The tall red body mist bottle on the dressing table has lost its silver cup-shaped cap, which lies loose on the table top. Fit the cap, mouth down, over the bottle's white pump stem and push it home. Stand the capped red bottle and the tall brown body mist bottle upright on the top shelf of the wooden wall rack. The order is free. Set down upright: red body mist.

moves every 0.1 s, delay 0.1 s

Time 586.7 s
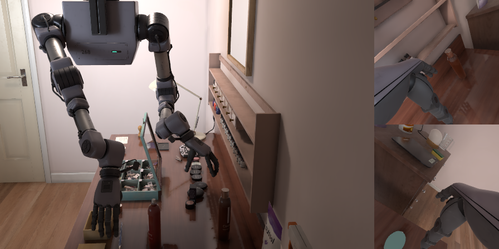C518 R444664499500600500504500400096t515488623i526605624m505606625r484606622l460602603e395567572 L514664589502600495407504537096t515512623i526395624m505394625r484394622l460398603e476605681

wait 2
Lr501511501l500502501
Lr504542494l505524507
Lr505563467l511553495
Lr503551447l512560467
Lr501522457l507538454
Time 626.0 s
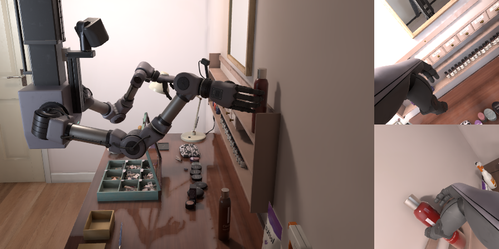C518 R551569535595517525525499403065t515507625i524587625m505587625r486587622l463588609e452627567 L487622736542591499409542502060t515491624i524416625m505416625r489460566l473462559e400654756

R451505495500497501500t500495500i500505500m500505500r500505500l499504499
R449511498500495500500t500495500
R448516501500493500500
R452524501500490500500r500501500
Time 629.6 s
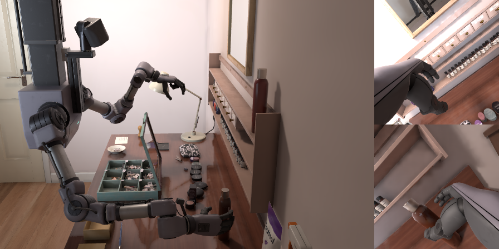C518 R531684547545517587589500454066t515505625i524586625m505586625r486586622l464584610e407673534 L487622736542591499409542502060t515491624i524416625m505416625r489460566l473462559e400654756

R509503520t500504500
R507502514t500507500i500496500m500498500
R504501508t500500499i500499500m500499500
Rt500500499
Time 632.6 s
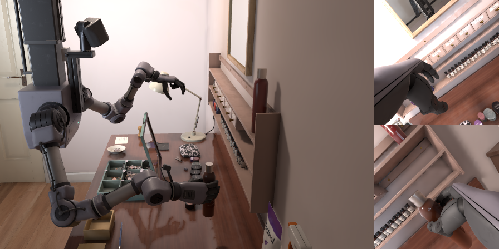C518 R520656555554518582584500445039t515520624i523574625m505575625r487574622l467569609e396677532 L487622736542591499409542502060t515491624i524416625m505416625r489460566l473462559e400654756

R508442506501513499500
R508442506500513500500
R508442506500513500500
R509442506500513500500
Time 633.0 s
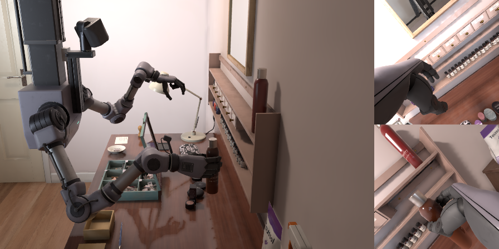C518 R523632557568518571572500431039t515520624i523574625m505575625r487574622l467569609e406677541 L487622736542591499409542502060t515491624i524416625m505416625r489460566l473462559e400654756

R509443506501513499500
R508444507500513499500
R508443507500514500500
R508444507500513500500
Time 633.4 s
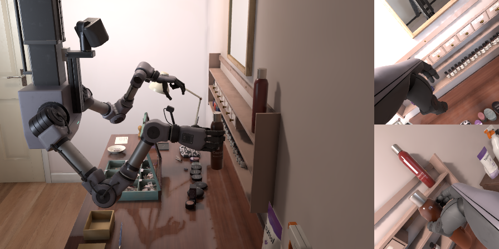C518 R527608558581518557558500418039t515520624i523574625m505575625r487574622l467569609e426671557 L487622736542591499409542502060t515491624i524416625m505416625r489460566l473462559e400654756

R509443507500513500500
R509443507500513500500
R509442507500513500500
R508445507500513500500
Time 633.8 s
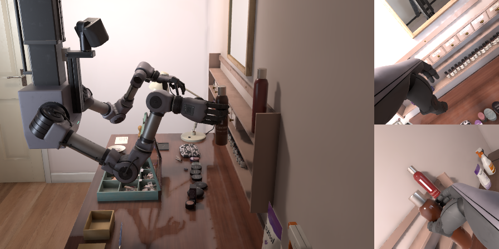C518 R530585560590518541541500409039t515520624i523574625m505575625r487574622l467569609e443654575 L487622736542591499409542502060t515491624i524416625m505416625r489460566l473462559e400654756

R507449506500512500500
R506460505500509500500
R504473504500506500500
R502486502
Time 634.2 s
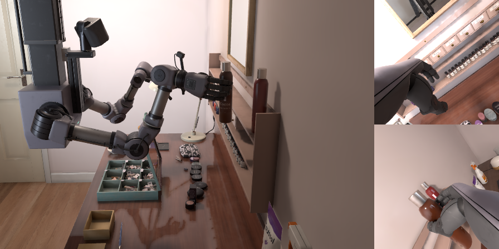C518 R533565562595518526526500403039t515520624i523574625m505575625r487574622l467569609e452632587 L487622736542591499409542502060t515491624i524416625m505416625r489460566l473462559e400654756

hold
hold
R500500500
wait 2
R509500502
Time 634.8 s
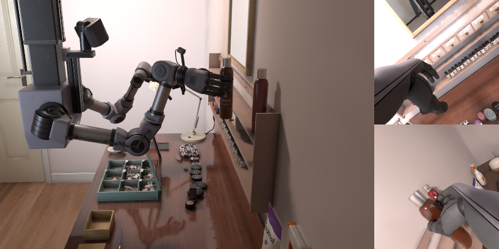C518 R533564562595518525525500403039t515520624i523574625m505575625r487574622l467569609e452631588 L487622736542591499409542502060t515491624i524416625m505416625r489460566l473462559e400654756

R519500504
R528500507
R534499508500501499500
R537500509
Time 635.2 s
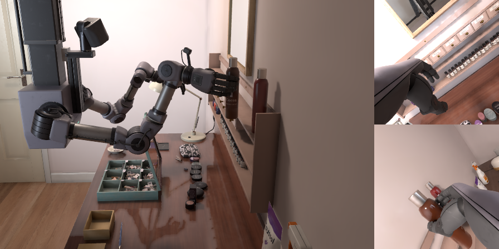C518 R540564564595518525525500403039t515520624i523574625m505575625r487574622l467569609e453629588 L487622736542591499409542502060t515491624i524416625m505416625r489460566l473462559e400654756

R536501509
R526506506
R515511503
R506512501
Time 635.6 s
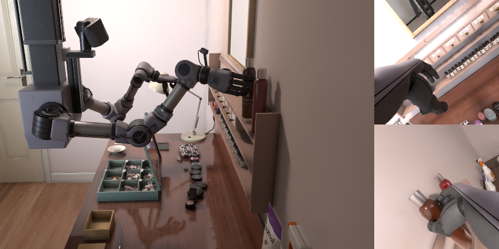C518 R554566567595517524525500403039t515520624i523574625m505575625r487574622l467569609e454623589 L487622736542591499409542502060t515491624i524416625m505416625r489460566l473462559e400654756

R502509501
R500504501
R500502500
hold
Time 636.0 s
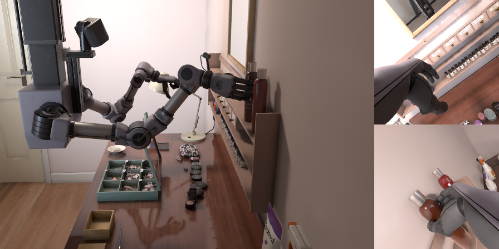C518 R556569567596517524525500403039t515520624i523574625m505575625r487574622l467569609e453625589 L487622736542591499409542502060t515491624i524416625m505416625r489460566l473462559e400654756

hold
R500500500500500500500
hold
Rm500489498r500493498
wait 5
Rt502524494i499487497m500493498r500496499
Rt501507499i500496500m500498500r500499500
Rt500499500i500501500m500501500r500501500
Rl500501500
Ri500501500m500501500r500501500l500502500
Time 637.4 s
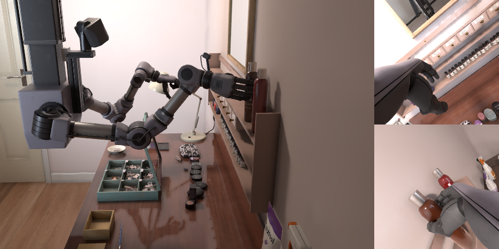C518 R556569567596517524525500403042t515518624i523574626m505575626r487575622l467569609e453625589 L487622736542591499409542502060t515491624i524416625m505416625r489460566l473462559e400654756

Rt500500499i500501500m500501500r500501500
Rt500498500i500503500m500504500r500503500l499504500
Rt500493500i501507500m500507500r499506500l498509500
Rt500491500i501508500m500508500r499508500l498510500
Rt500494500m500504500l498508500
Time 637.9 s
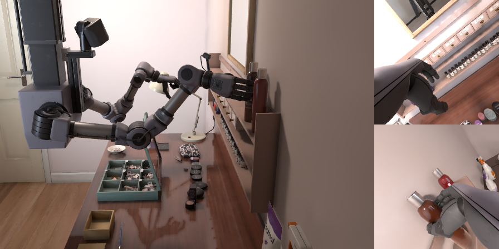C518 R556569567596517524525500403049t515515624i523579625m505580626r486579622l466574610e453625589 L487622736542591499409542502060t515491624i524416625m505416625r489460566l473462559e400654756

Rt500498500i500501500r500502500l499506500
hold
R498500500t500499500i500501500m500501499r500501500l499503500
R490500497t500496500i500505500m500505499r500505500l499503500
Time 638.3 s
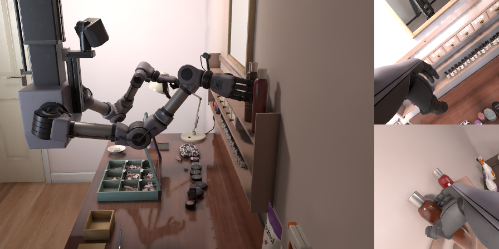C518 R556569567596517524525500403059t515509624i524583626m505584626r486584622l464584610e453625589 L487622736542591499409542502060t515491624i524416625m505416625r489460566l473462559e400654756

R480501495500500501500t500495500i501506500r499506500
R469501491m500504500
R461500490t500499500i500501500m500501500r500501500l500502500
R457500488t500497500i500503500m500503500r500503500l499505499
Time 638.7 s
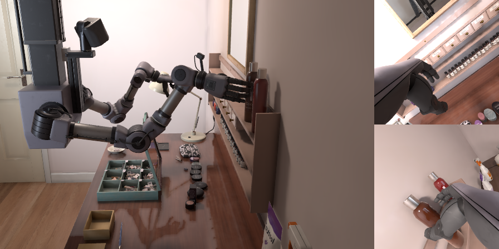C518 R548569565595517524525500403069t515505624i524589626m505589625r485589622l464587609e452630589 L487622736542591499409542502060t515491624i524416625m505416625r489460566l473462559e400654756

R456502488t500494500i500505500m500505500r500505500l499506498
R456505488t500495500
R458507489
R468506491
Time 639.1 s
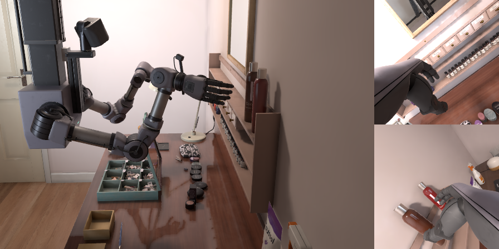C518 R530570560595517524525500403078t515500624i525593626m505593625r485594622l463592608e450638587 L487622736542591499409542502060t515491624i524416625m505416625r489460566l473462559e400654756

R478504494
R490502497
hold
hold
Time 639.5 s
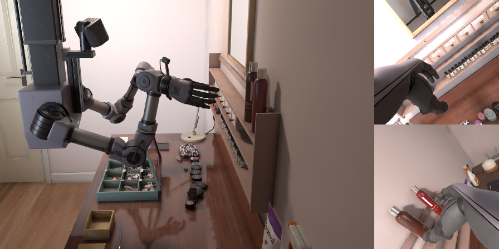C518 R520572558595517524525500403079t515500624i525594626m505594625r485594622l462592608e449642585 L487622736542591499409542502060t515491624i524416625m505416625r489460566l473462559e400654756

hold
hold
hold
hold
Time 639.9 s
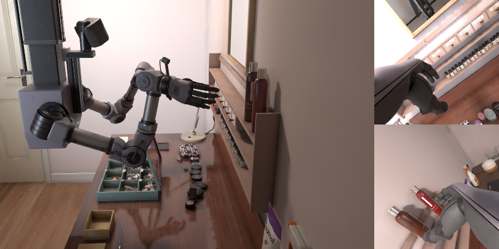C518 R520572558595518524525500403079t515500624i525594626m505594625r485594622l462592608e449642585 L487622736542591499409542502060t515491624i524416625m505416625r489460566l473462559e400654756

hold
hold
hold
hold
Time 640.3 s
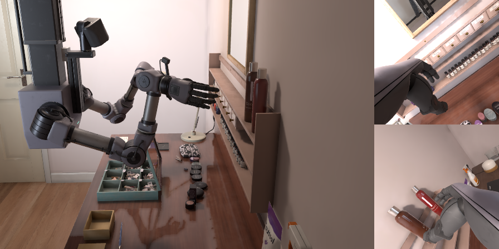C518 R520572558595518524525500403079t515500624i525594626m505594625r485594622l462592608e449642585 L487622736542591499409542502060t515491624i524416625m505416625r489460566l473462559e400654756

done
